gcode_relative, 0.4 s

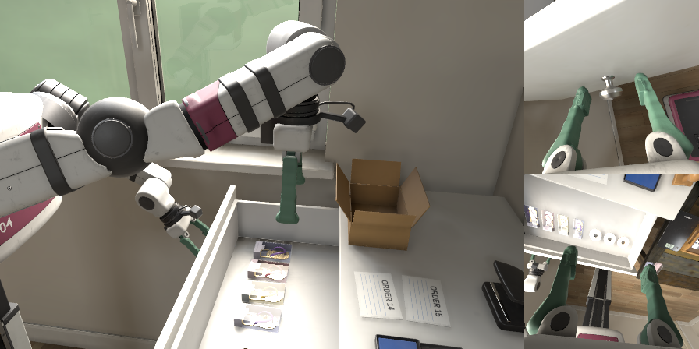R 525 52 460, 0 0 -100, 0 -100 0, 100. L 272 420 64, 63 11 -77, 0 -99 -14, 72. Camera 568 -500 779, -14 88 -46, 99 16 0

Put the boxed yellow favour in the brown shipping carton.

T1 G91 G1 X0.0 Y0.2 Z0.0
T2 G91 G1 X-13.3 Y-5.4 Z43.7 A0.3 B10.6 C-0.2 S67.6
